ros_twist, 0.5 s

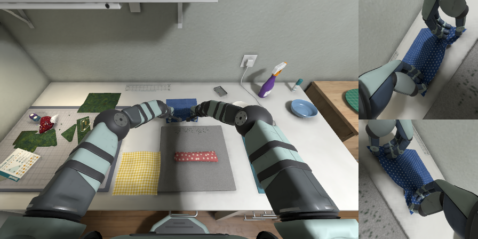R 671 -85 134, -1 0 -100, 97 26 -1, 18, tips 13 26 104, 18 57 106, 3 55 106, -10 53 102. L 663 51 133, -2 0 -100, -99 16 2, 14, tips 13 -26 105, 17 -54 105, 3 -53 105, -11 -53 102. Base. Head 0 52. Camera 129 0 817, 61 0 -79, 0 -100 0

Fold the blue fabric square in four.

right_twist: {linear: {x: 0.002, y: 0.000, z: 0.018}, angular: {x: 0.00, y: -0.01, z: 0.00}}
right_gripper: {position: 0.022}
right_thumb: {thumb_x: 0.000, thumb_y: -0.008, thumb_z: 0.000}
right_index: {index_x: 0.000, index_y: -0.002, index_z: -0.002}
right_middle: {middle_x: 0.000, middle_y: 0.002, middle_z: -0.002}
right_ring: {ring_x: 0.000, ring_y: 0.008, ring_z: 0.000}
left_twist: {linear: {x: 0.001, y: 0.000, z: 0.017}, angular: {x: -0.01, y: -0.02, z: 0.00}}
left_gripper: {position: 0.022}
left_thumb: {thumb_x: -0.001, thumb_y: 0.007, thumb_z: 0.001}
left_index: {index_x: 0.001, index_y: -0.005, index_z: 0.000}
left_middle: {middle_x: 0.000, middle_y: -0.007, middle_z: 0.000}
left_ring: {ring_x: 0.000, ring_y: -0.007, ring_z: 0.000}
cmd_vel: {linear: {x: 0.000, y: 0.000}, angular: {z: 0.000}}
head: {pan: 0.00, tilt: 0.00}
